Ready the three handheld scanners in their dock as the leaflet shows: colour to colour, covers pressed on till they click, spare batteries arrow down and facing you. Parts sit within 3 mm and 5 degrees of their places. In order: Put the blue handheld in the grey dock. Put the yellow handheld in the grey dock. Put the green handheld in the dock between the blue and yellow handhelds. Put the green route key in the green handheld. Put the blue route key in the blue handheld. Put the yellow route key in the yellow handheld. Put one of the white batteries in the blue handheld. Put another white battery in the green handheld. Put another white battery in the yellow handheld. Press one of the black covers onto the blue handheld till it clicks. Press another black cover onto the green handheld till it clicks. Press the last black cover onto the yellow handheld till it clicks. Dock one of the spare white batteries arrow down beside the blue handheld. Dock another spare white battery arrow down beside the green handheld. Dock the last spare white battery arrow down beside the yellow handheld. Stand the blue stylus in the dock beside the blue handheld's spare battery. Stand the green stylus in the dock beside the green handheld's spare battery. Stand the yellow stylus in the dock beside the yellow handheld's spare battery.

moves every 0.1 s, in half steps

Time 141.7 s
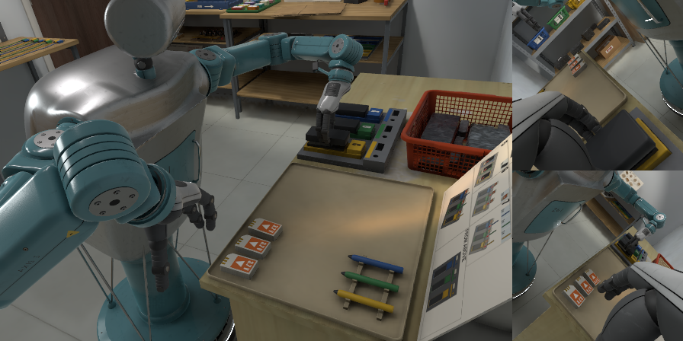C533 R466592348499600500534500594096t515488623i521606624m504606625e403583322 L538627487500600500547500588047t515485625i521422625m504422625e509587562

L498516500
L500518500
L500516500
L500510500
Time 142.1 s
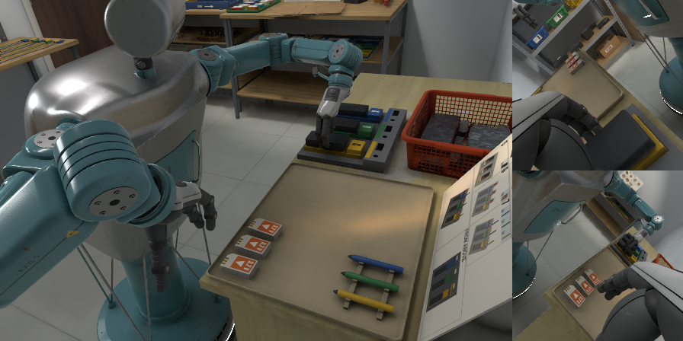C533 R466592348499600500534500594096t515488623i521606624m504606625e403583322 L538630487500600500547500589047t515485625i521422625m504422625e509587562

hold
hold
hold
L500508500
L500514500
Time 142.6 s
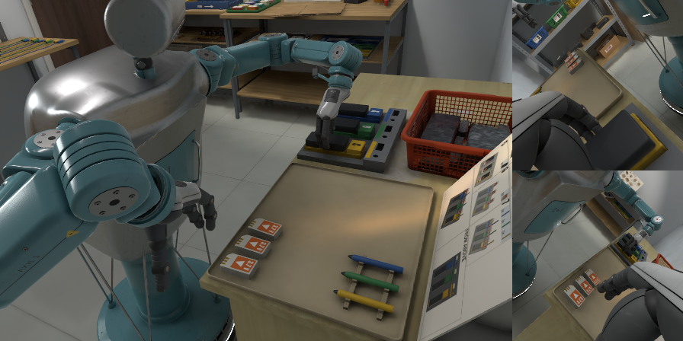C533 R466592348499600500534500594096t515488623i521606624m504606625e403583322 L538631487500600500547500588047t515485624i521423625m504422625e508587562

L500518500500502500500
L500522500
L500522502
L500518502
L500510502
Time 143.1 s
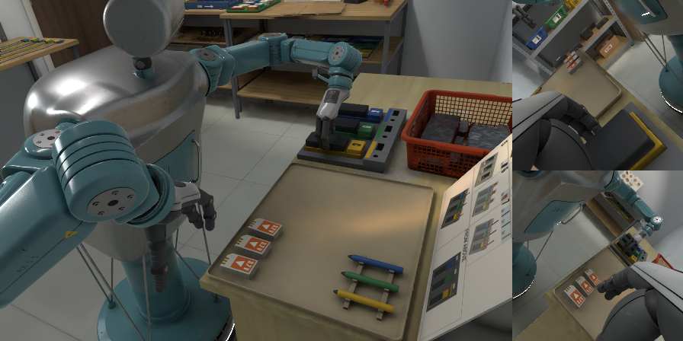C533 R466592348499600500534500594096t515488623i521606624m504606625e403583322 L538631487500600499547500588047t515485624i520423625m504423625e508588562

L500502502
L500502500
hold
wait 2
L500502502t502477495i500515497m500508498
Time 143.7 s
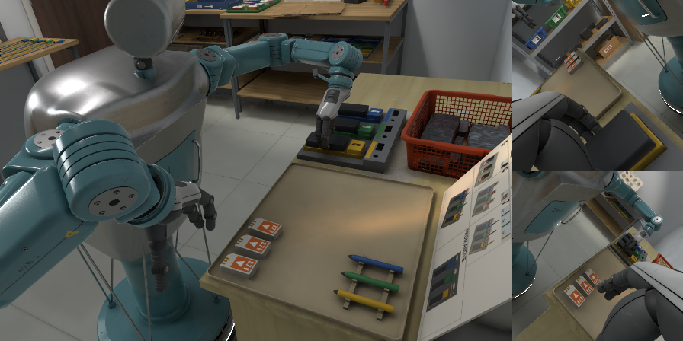C533 R466592348499600500534500594096t515488623i521606624m504606625e403583322 L538631487500600500547500588047t515485624i520423625m504422625e509588562

L500500502t500492499i500505499m500503499
Lt500501500i500499500m500499500
Lt500501500i500499500m500499500
Lt500502500i500499500m500498500
L500500500t500502500i500498500m500498500
L500498500t500506500i500495500m500495500
L500492500i500493500m500494500
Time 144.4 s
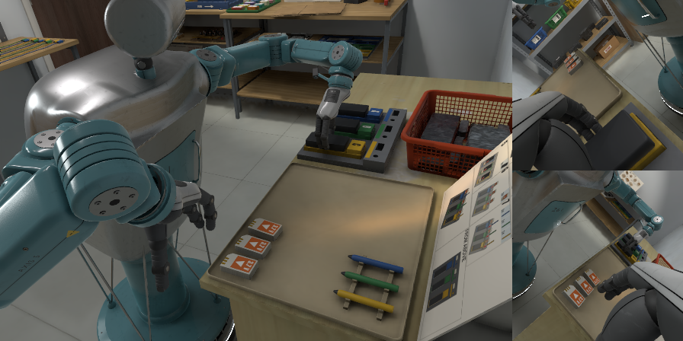C533 R466592348499600500534500594096t515488623i521606624m504606625e403583322 L538630488500600500547500588058t515490624i520417625m503417625e509588562

L500478500t500503500i500496500m501496500
L500464500i501499500
L500456498
L500458498
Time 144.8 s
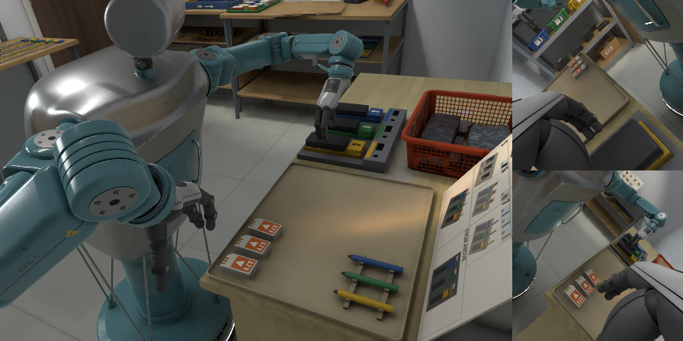C533 R466592348499600500534500594096t515488623i521606624m504606625e403583322 L538623487500600500547500588063t515492624i521414625m504414625e509586561

L500476500
L500492500
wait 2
Li500499500m500501500
Lt500505501i498494501m500511498
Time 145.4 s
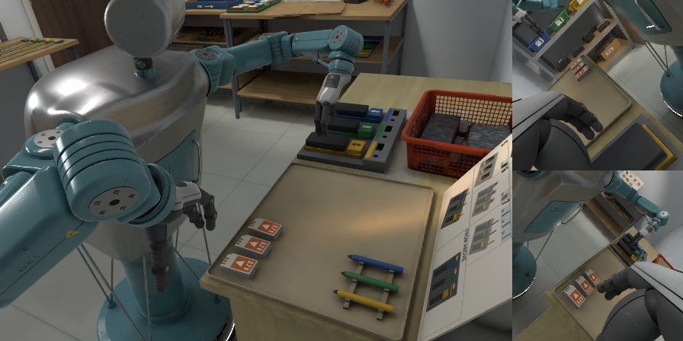C533 R466592348499600500534500594096t515488623i521606624m504606625e403583322 L538621487500600500547500588063t515492624i521414625m504414625e510586561

Lt500512500i496487500m500533479
Lt501517499i495486499m501539461
Lt501515498i496487498m502527456
Lm502510471
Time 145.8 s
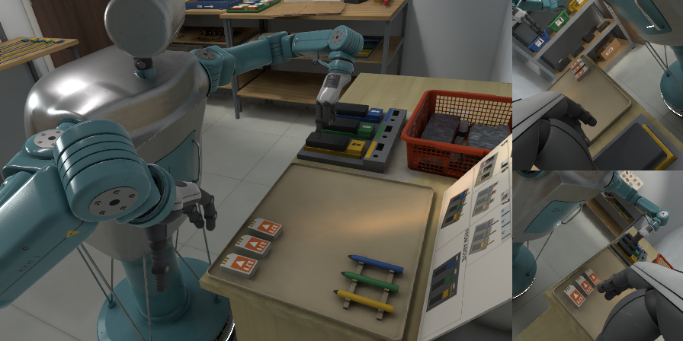C533 R466592348499600500534500594096t515488623i521606624m504606625e403583322 L538621487500600500547500588069t515510624i516396624m506456582e510586561

Li499496499m501501488
Lm500500495
hold
L495500488502500502500t500495501i500505501
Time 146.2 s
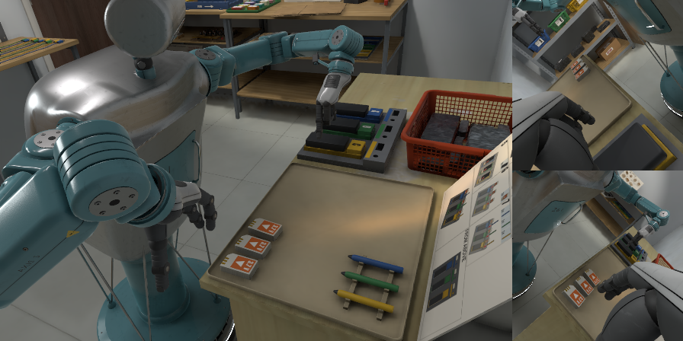C533 R466592348499600500534500594096t515488623i521606624m504606625e403583322 L538621487500600500547500588072t515512623i516394624m506456574e510586561

L483502465504498506500t500489502i500511502
L469502438505498510500t500487501i500511501e533508464
L458504417509500517500t500487500i500513500e546512447
L453504404509500519500t500490500i500512500
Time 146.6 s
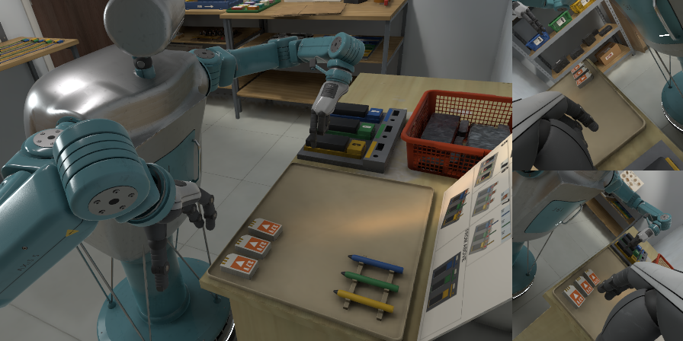C533 R466592348499600500534501594096t515488623i521606624m504606625e403583322 L530621473490599506547500588049t516497625i516410625m506456574e516588554

L451506400508500521500t499489500i499512500
L449504400508500521500t500497500i500502500
L449504400511500519500t500491500i500507500m500500499
L449504400511498519500t500499500i500502500m500501500e537510406
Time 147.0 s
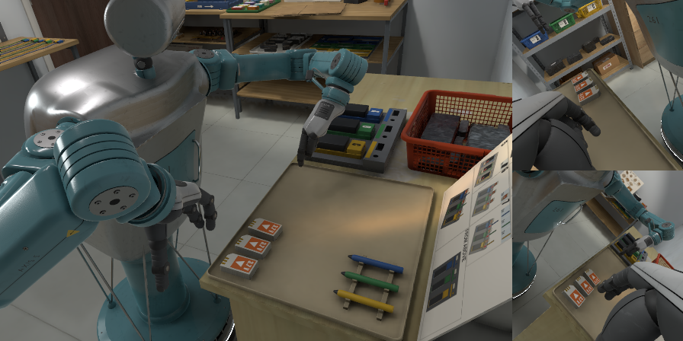C533 R466592348499600500534501594096t515488623i521606624m504606625e403583322 L519622452476596513547500588036t515488625i515419625m506456574e527593535

L449506400509498519500t500497500i500505500e531508404
L449506400509498519500t500497500m500500501e523510401
L449506400508500521500e516514397
L449504400508500521500t500499500i500502500e508512396
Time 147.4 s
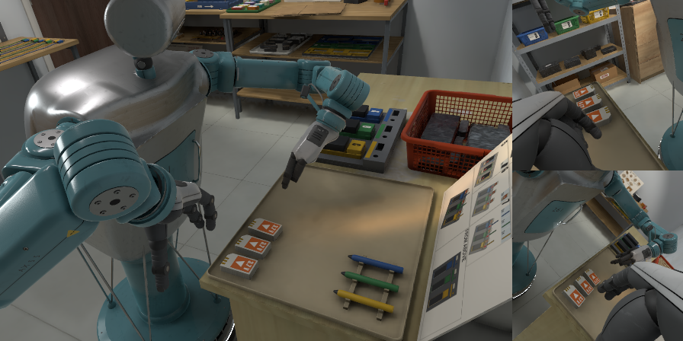C533 R466592348499600500534501594096t515488623i521606624m504606625e403583322 L509623433464591519546500589031t515485625i515422625m506456574e532595513

L449506402509498519500t501489498i501513498m500500498
L449506400509498519500t500499500i500501500m501500500
L449506400509500519500i500497500
L449506400509500519500m500500501
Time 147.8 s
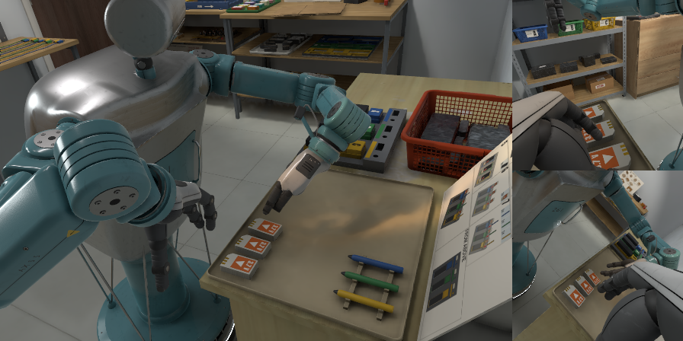C533 R466592348499600500534501594096t515488623i521606624m504606625e403583322 L496624410449582527546500589028t515483624i516424625m507456574e531597490

L449508402509498519500e466504397
L449510402509498519500e457502399
L451516402509498519500e446502396
L456524415507498515500e447496410
